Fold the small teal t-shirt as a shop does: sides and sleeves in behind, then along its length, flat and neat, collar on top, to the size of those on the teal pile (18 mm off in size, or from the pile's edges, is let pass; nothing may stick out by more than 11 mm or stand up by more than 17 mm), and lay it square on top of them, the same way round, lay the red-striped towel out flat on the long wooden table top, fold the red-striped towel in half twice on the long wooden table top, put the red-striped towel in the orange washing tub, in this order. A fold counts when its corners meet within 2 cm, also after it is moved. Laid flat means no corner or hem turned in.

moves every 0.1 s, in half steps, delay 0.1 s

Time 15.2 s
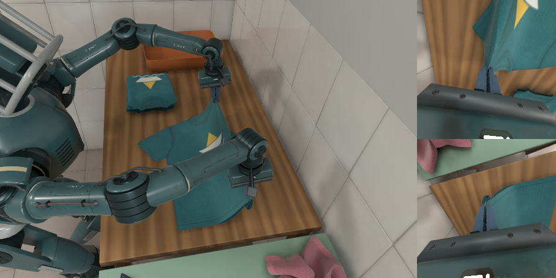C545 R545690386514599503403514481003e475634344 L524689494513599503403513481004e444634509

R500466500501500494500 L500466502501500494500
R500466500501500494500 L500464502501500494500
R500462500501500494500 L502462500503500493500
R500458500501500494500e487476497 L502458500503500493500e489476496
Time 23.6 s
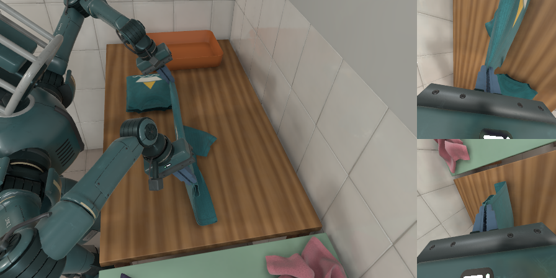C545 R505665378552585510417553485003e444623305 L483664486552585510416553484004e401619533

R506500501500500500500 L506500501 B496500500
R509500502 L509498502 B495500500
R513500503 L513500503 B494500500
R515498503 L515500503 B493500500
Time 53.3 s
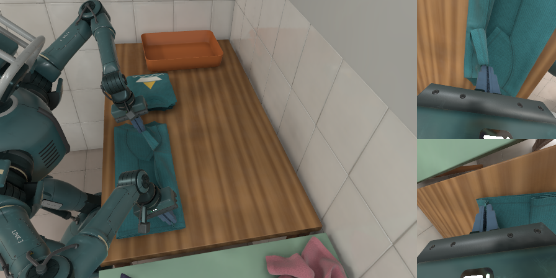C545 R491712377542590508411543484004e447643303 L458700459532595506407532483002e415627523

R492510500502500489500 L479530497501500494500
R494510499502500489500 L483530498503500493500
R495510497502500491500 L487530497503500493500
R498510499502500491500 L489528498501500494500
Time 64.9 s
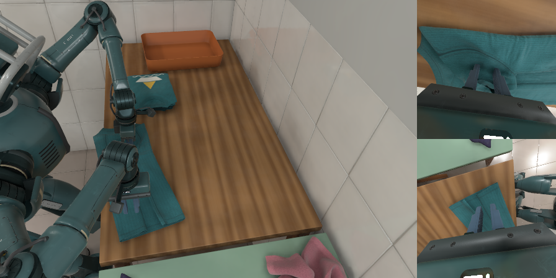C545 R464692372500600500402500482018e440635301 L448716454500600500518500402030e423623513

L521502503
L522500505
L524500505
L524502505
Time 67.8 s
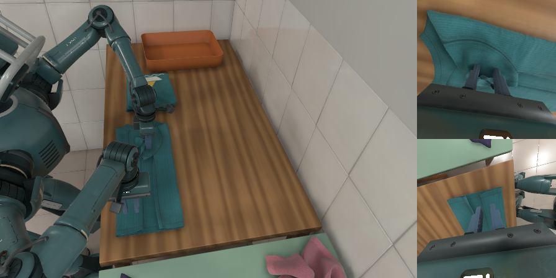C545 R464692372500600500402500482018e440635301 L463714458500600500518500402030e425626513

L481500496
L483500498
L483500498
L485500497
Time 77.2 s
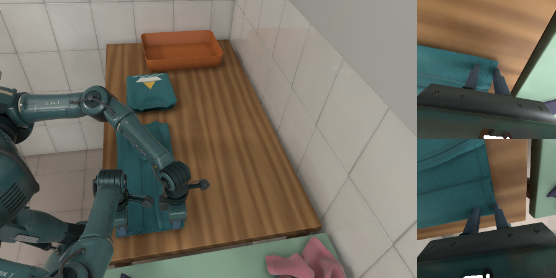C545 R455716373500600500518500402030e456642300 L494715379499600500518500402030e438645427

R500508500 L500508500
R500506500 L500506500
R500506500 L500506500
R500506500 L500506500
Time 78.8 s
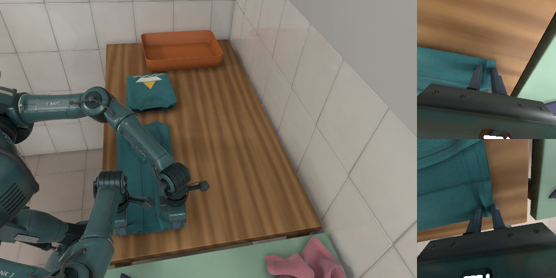C545 R455718373500600500518500402021e457643300 L494716379500600500517500402020e439646427

hold
R500506500500500500494 L500508500500500500495
hold
R500506500500500500497 L499506502502500500497
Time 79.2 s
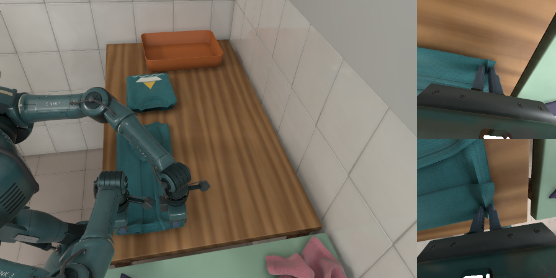C545 R455718373500600500518500402010e457643300 L494716379500600500517500402010e439646427

hold
L500508500500500502495
hold
L500506500
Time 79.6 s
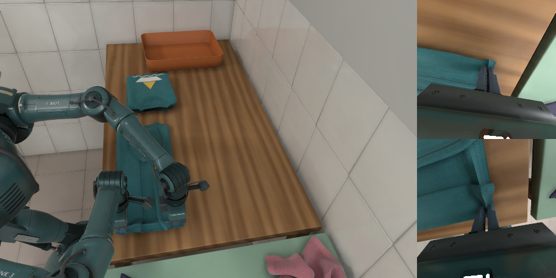C545 R455718373500600500518500402007e457643300 L494716379500600500518500402002e439646427

hold
hold
hold
R500508500
L500508500
R500506500
hold
hold
L500506500
hold
hold
hold
L500508500
hold
hold
hold
L500506500
hold
hold
L500508500
hold
hold
R500508498
L500506500
R500506500
L500508500
hold
hold
L500506500
hold
R500508498
L500508500
R500506500
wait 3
L500506500
hold
R500508498
L500508500
R500506500
hold
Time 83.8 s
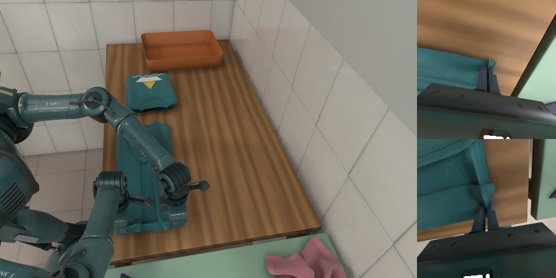C545 R455718373500600500518500402007e457643300 L494716379500600500518500402002e439646427

hold
L500506500
hold
R500508498
hold
R500506500 L500508500
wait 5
R500500500 L498500500
R498492500 L499492502
R499484502 L499484504
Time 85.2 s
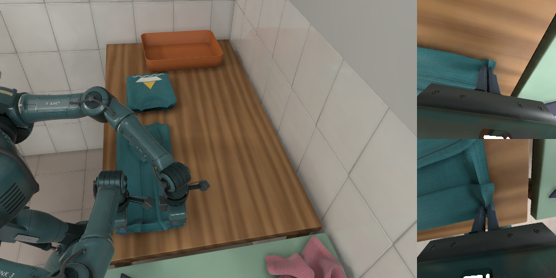C545 R455717373500600500518500402006e457643300 L494716379500600500517500402002e439646428

R499478504 L499476504
R499474506 L499472506
R498472509 L498472509500498500500
R496470511499500502500 L498470511
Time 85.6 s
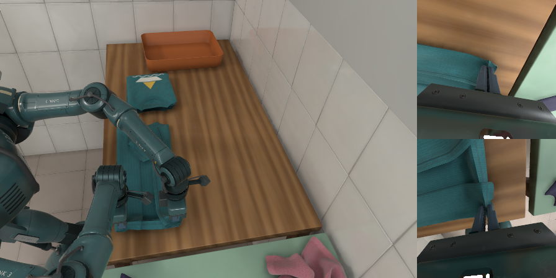C545 R455713374500600500518500402006e456641300 L493711380500600500518500402002e438644429

R497470513 L499472513
R497472513 L499472513
R497474513 L497472513
R497476515 L497474513
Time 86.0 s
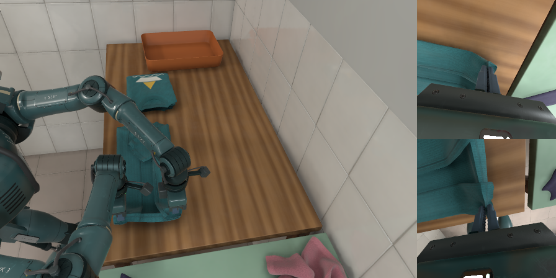C545 R454706376499600500518500402006e456639302 L493705383500600500518500402002e437640431

R497478515 L497478515
R497482513 L497482513
R498486511 L498486511
R499492506 L499492506
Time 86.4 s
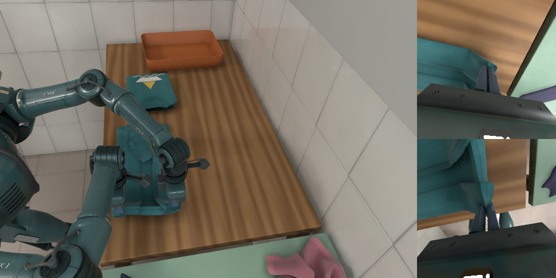C545 R454702379499600500518500402006e456636305 L492700386500600500518500402002e436637434

hold
hold
hold
R497492507 L499490506
R497480513 L497480513
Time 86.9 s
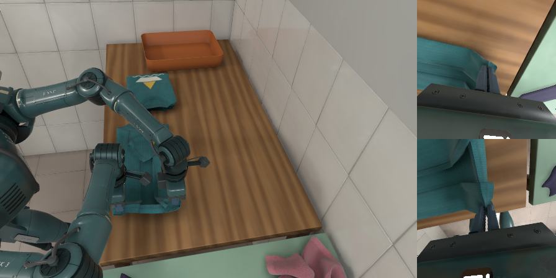C545 R454701380499600500518500402006e456636306 L492700386500600500518500402002e436636435

R496468519e495478515 L496470519
R495464522501500498500 L497466523
R493460524 L496460526
R494460526 L496460526
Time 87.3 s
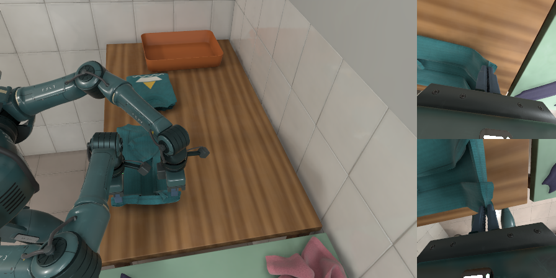C545 R453695384500600500518500402006e455632309 L492693391500600500518500402002e435633438

R496460526 L496460526
R495464524 L495462524
R494468520 L496468519500502500500
R497474515 L497476515
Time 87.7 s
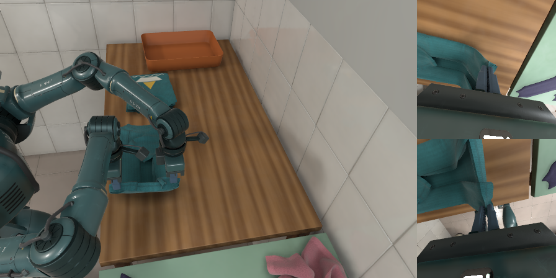C545 R452686389500600500518500402006e454629313 L491685396500600500518500402002e432629442

R498486509 L498486511
hold
hold
hold
hold
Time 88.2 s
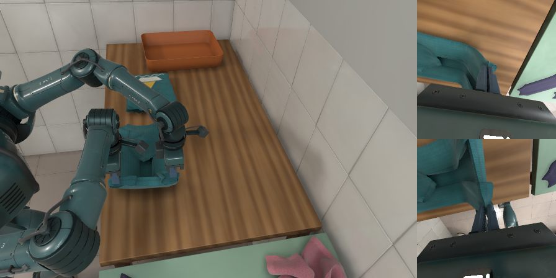C545 R451684391500600500518500402006e454627316 L490682398500600500517500402002e431627444

hold
B500502500
B500506500
B500511500
B500516500
L500500500 B500520499
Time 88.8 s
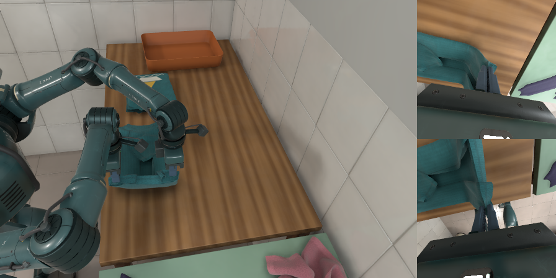C545 R451684393500600500518500402006e453627318 L490682400500600500517500402002e431627446

B500523499
B500526499
B500530499
B500532499
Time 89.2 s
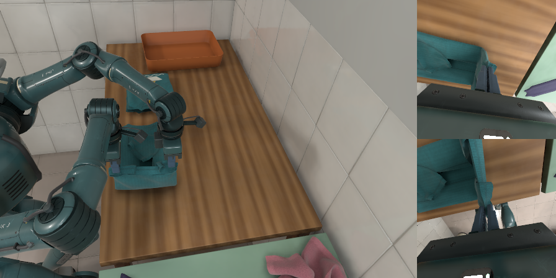C545 R449684402500600500518500402006e451627327 L488682408500600500517500401002e429627455

B500535499
B500537499
B500538499
B500539499
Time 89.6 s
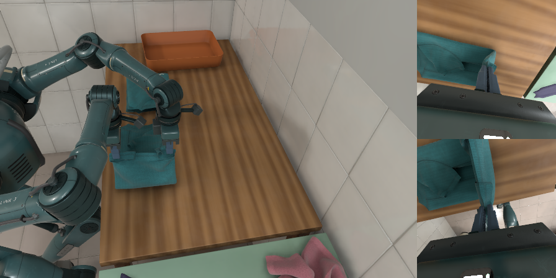C545 R447684416500600500517500402006e448627341 L486682422500600500517500401002e427627469

B500539499
B500539499
B500538499
B500537499
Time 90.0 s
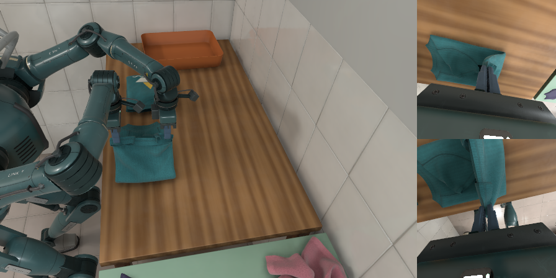C545 R444684432500600500517500401006e445627357 L483682438500600500517500401002e424627485

B500535499
B500533499
B500531499
B500528499
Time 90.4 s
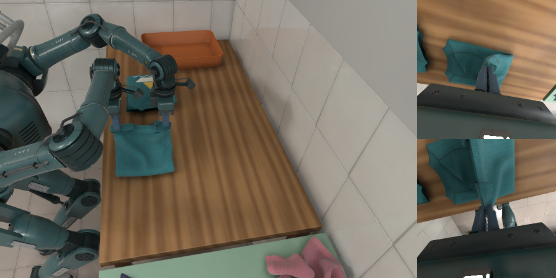C545 R441684447500600500517500401006e442627371 L480682453500600500516500401002e422627500

B500524499
B500520500
B500516500
B500511500
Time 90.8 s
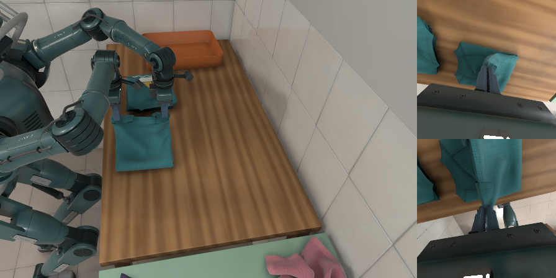C545 R439684457500600500516500401006e440627381 L478682463500600500516500401002e420627510

B500507499
hold
hold
hold
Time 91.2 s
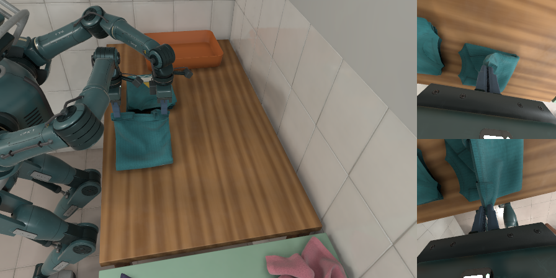C545 R439684460500600500516500401006e440627385 L478682466500600500516500401002e420627513

hold
hold
hold
R499506504498500499500 L499506504498500499500
R500510508494500499500 L498510509494500499500
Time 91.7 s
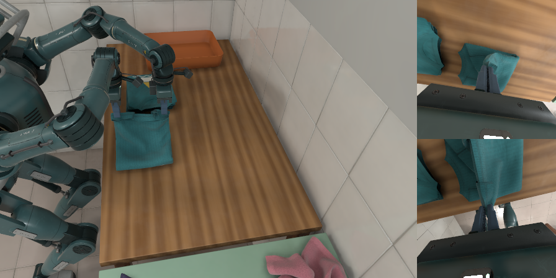C545 R439684460500600500516500401006e440627385 L478682466500600500516500401002e420627513

R498514511492500500500 L497514513492500500500
R499516513491500498500 L497516513492498500500
R497520513491500498500 L499520513491498498500
R497522515489500498500 L497522515489500498500
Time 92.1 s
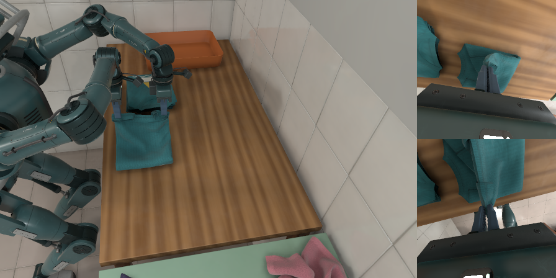C545 R438687462501600494517494402006e440628390 L477685468501600494517494402002e419628518

R497522515489500498500 L495524515489500498500
R497524515489498496500 L495524515487498497500
R497526515487498497500 L497526515487498497500
R498526517487500497500 L498526517487500497500
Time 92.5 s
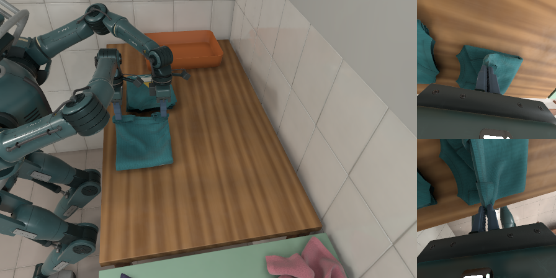C545 R438692465503599486517486402006e440629397 L477691472503599486517486403002e418631526

R498528517487500499500 L496528517487500497500
R498528517487500499500 L496528517485498497500
R498528517485500497500 L495530515485498499500
R497528515485500497500 L497528515485500499500
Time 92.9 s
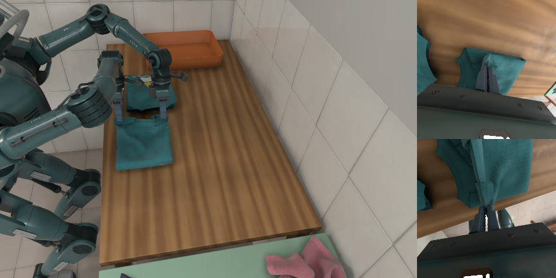C545 R437698469504597476517476404006e440631407 L476697475504597476517475405002e416635535

R497530515487500497500 L497528513487500497500
R499530515487500497500 L497528513487500497500
R499528513487500497500 L495528514487500497500
R498526511489500496500 L497528513487500497500
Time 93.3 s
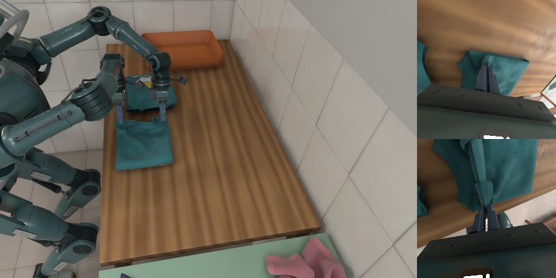C545 R437704472506594466516466407006e438634417 L475703478506594467517466407002e414640542

R498526511489500498500 L496526511487500499500
R498526511489500498500 L498526509489500498500
R498526509489500498500 L497524507489500498500
R499524506491500498500 L497524507491500498500
